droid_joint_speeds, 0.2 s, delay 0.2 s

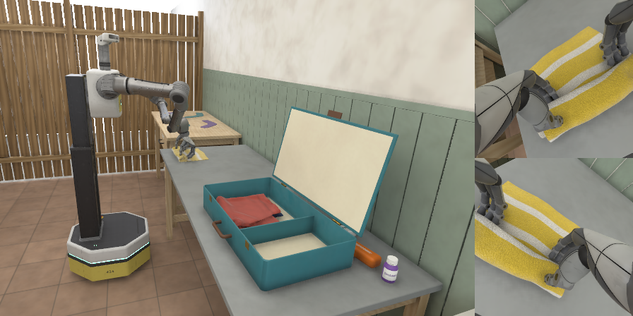R joints 83 39 -122 112 44 -44 116, 530 -82 36, -38 7 -92, 92 3 -38, 36, tips 14 25 134, 25 76 136, 6 77 135, -11 77 131. L joints 59 44 -91 113 43 -66 95, 525 91 35, -38 -9 -92, -92 0 39, 36, tips 14 -25 134, 25 -77 135, 6 -77 135, -12 -77 131. Torso joints 792. Base. Camera 185 -2140 685, 32 90 -30, 95 -32 5

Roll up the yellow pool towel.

[-0.08, 0.02, 0.02, 0.02, -0.28, -0.11, 0.07, 0.56, 0.000, 0.000, 0.000, 0.000, 0.000, 0.000, 0.000, 0.000, 0.000, 0.000, 0.000, 0.000, -0.05, 0.01, -0.01, 0.03, -0.25, -0.02, 0.06, 0.56, 0.000, 0.000, 0.000, 0.000, 0.000, 0.000, 0.000, 0.000, 0.000, 0.000, 0.000, 0.000, 0.000, 0.000, 0.000, 0.00]
